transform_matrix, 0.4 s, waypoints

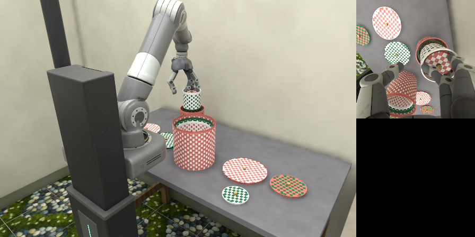R 606 211 262, -3 2 -100, 92 -40 -4, 44, tips 0 -42 175, 30 88 179, 0 25 180, -30 88 178. Base. Camera -487 -698 718, 69 60 -41, 64 -77 -3
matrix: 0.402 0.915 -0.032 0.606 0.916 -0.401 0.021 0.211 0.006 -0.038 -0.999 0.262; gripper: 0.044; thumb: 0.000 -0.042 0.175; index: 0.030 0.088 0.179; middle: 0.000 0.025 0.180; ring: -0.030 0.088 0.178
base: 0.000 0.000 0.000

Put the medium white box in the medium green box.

matrix: 0.402 0.915 -0.030 0.606 0.916 -0.402 0.020 0.211 0.007 -0.036 -0.999 0.179; gripper: 0.028; thumb: 0.000 -0.042 0.176; index: 0.030 0.095 0.176; middle: 0.000 0.014 0.177; ring: -0.030 0.094 0.176
base: 0.000 0.000 -0.001
